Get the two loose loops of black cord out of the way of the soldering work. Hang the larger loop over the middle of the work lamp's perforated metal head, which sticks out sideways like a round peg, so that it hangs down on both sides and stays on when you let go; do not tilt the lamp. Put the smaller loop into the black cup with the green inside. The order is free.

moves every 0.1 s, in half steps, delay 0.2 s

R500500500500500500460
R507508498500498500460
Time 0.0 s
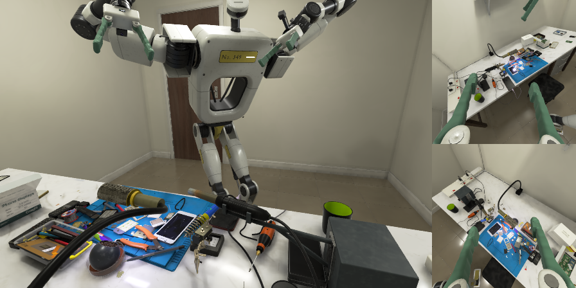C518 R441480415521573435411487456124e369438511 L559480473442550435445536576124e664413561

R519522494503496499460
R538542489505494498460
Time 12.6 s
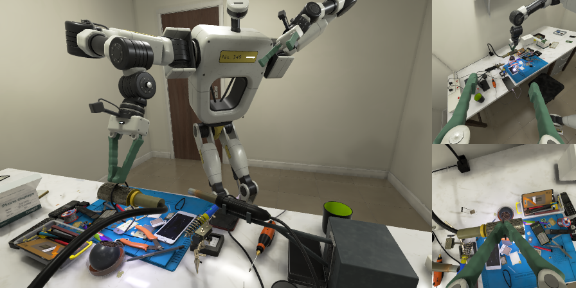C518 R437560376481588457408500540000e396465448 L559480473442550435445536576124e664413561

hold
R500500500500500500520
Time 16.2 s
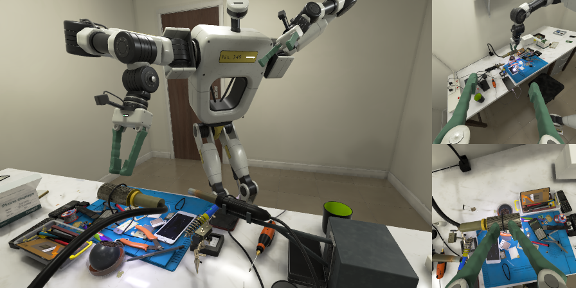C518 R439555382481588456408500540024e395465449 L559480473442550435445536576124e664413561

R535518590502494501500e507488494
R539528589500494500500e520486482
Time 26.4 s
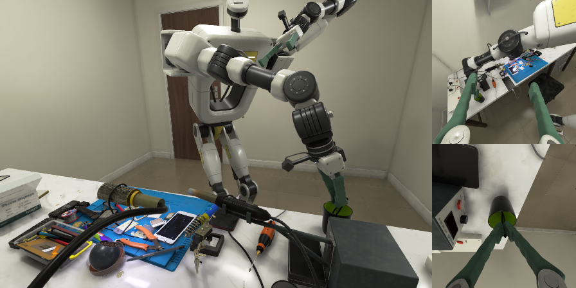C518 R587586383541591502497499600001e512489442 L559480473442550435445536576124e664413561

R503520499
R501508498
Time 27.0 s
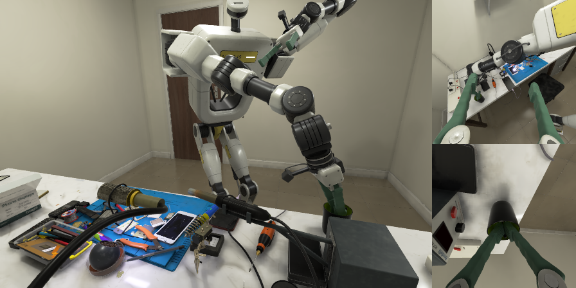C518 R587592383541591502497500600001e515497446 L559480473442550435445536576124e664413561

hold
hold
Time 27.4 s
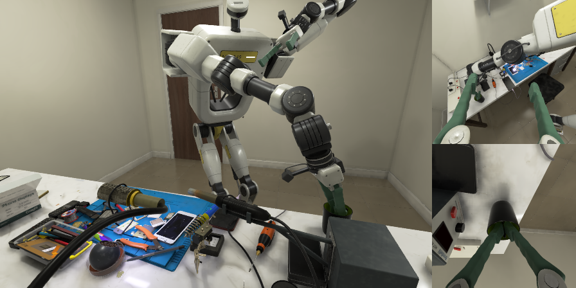C518 R587592383541591501497500600011e515497446 L559480473442550435445536576124e664413561

hold
R498498499e494492493
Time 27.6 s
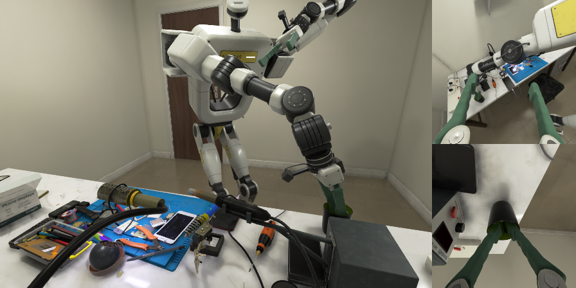C518 R587592383541591501497500600013e515497446 L559480473442550435445536576124e664413561

R498484499e490478486
R498468499497500501540
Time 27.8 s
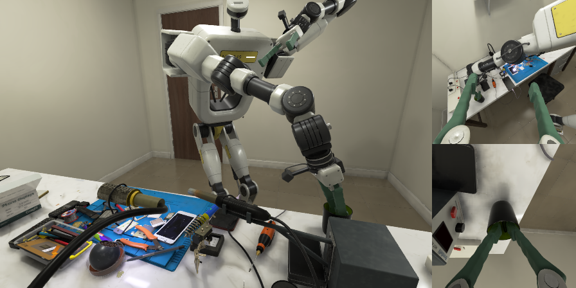C518 R587592383541591502497500600013e515497446 L559480473442550435445536576124e664413561

R496456505497494501540
R494448511495486502540
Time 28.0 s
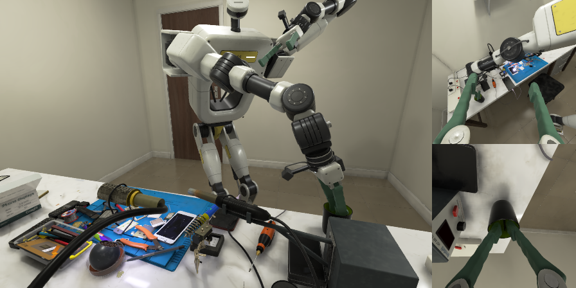C518 R587590382541591501498500600013e514495445 L559480473442550435445536576124e664413561

R488454515492478505538
R485462518489472507500
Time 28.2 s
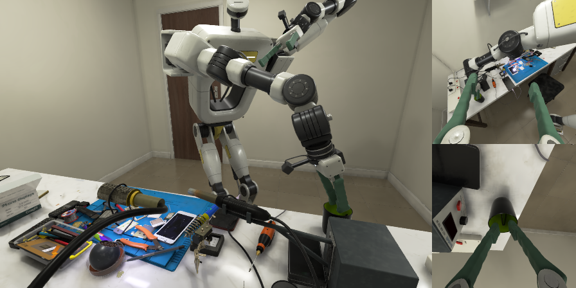C518 R586584383540592501493502600035e509487439 L559480473442550435445536576124e664413561

R482468519487470506500
R482468519487470506500
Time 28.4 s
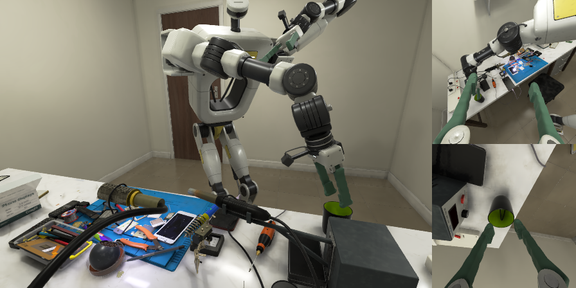C518 R585580385538592501486505599056e507484437 L559480473442550435445536576124e664413561

R480470518487470506500
R482470519487470506500
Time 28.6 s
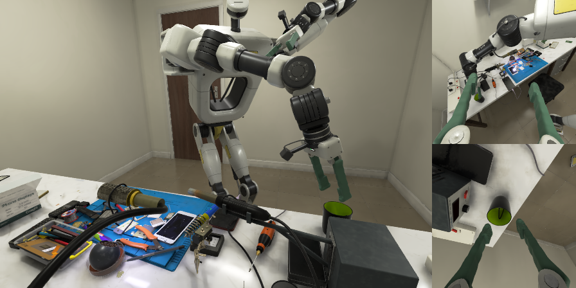C518 R583577387536593500475510596060e502479434 L559480473442550435445536576124e664413561

R482470519487470506500
R483470517487470506500
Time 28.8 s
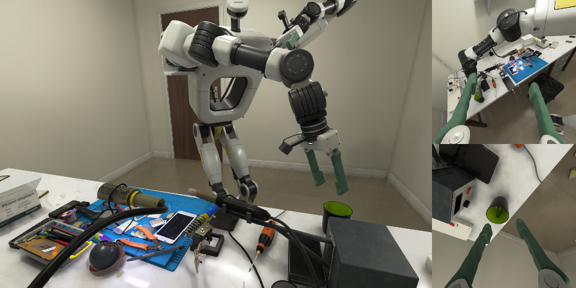C518 R581574389534594499464514592060e498475432 L559480473442550435445536576124e664413561

R484472515489472507500
R485474516489476507500
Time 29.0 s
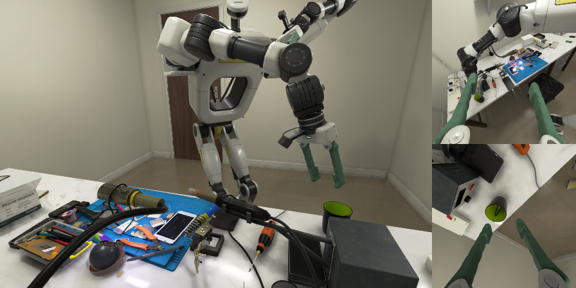C518 R579570391533595498453518587060e496470431 L559480473442550435445536576124e664413561

R489482513492482505500
R493488508495488502500
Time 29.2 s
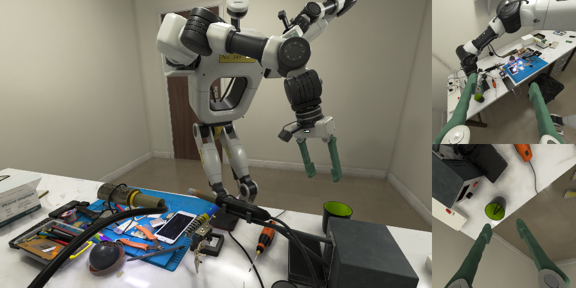C518 R577567393530595496443521579060e493464430 L559480473442550435445536576124e664413561

R497494503
R500498500500498500500
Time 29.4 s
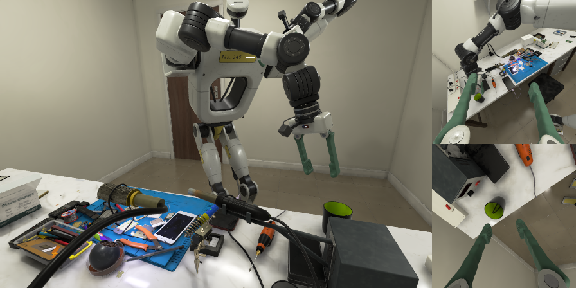C518 R576565394529595495439523576060e492463430 L559480473442550435445536576124e664413561

hold
hold
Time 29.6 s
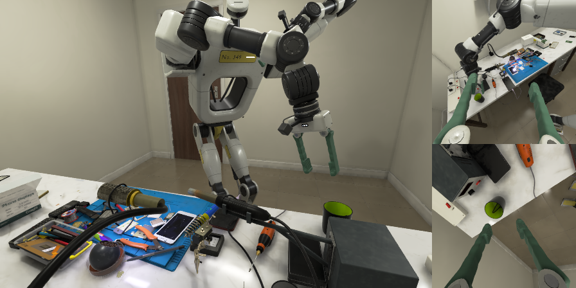C518 R576565394530595495438523575060e492462430 L559480473442550435445536576124e664413561

hold
hold
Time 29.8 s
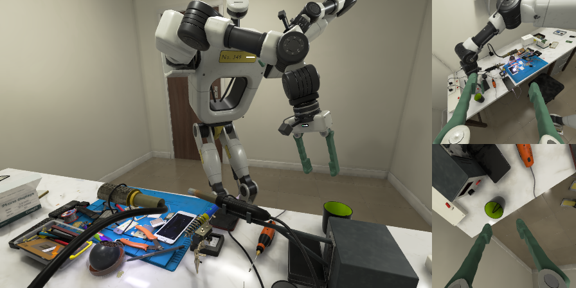C518 R576565394529595495438523575060e492462430 L559480473442550435445536576124e664413561

hold
hold
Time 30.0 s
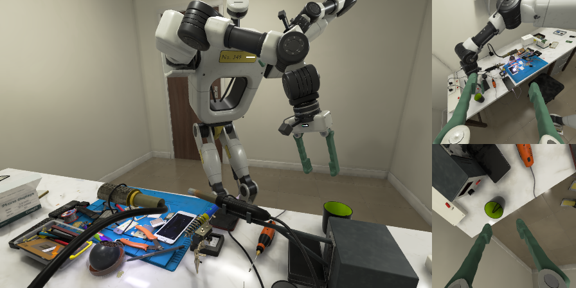C518 R576565394529595495438523575060e492462430 L559480473442550435445536576124e664413561

hold
hold
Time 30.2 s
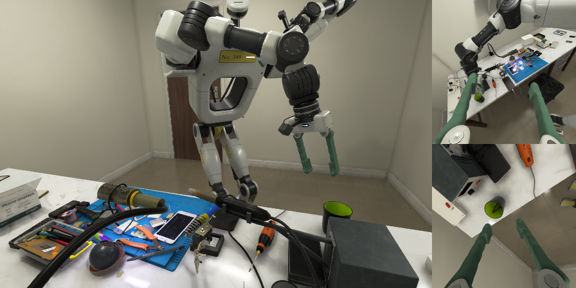C518 R576565394529595496438523575060e492462430 L559480473442550435445536576124e664413561

hold
hold
